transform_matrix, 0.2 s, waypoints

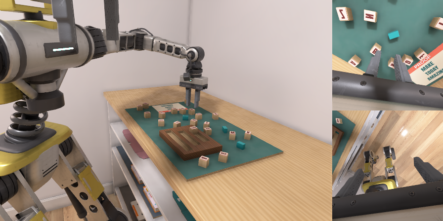R 300 -163 361, 0 0 -100, 0 -100 0, 110. L 378 437 73, 0 0 -100, -91 41 0, 30. Base. Camera 499 -483 365, -24 91 -33, 97 26 2
right matrix: 1.000 -0.001 0.000 0.300 -0.001 -1.000 0.002 -0.163 0.000 -0.002 -1.000 0.361; gripper: 0.110
left matrix: -0.409 -0.913 0.004 0.378 -0.913 0.409 -0.002 0.437 0.000 -0.005 -1.000 0.073; gripper: 0.030
base: 0.000 0.000 0.000

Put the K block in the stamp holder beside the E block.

right matrix: 1.000 -0.001 0.000 0.301 -0.001 -1.000 0.001 -0.163 0.000 -0.001 -1.000 0.362
left matrix: -0.650 -0.760 0.002 0.370 -0.760 0.650 0.003 0.482 -0.004 0.001 -1.000 0.063
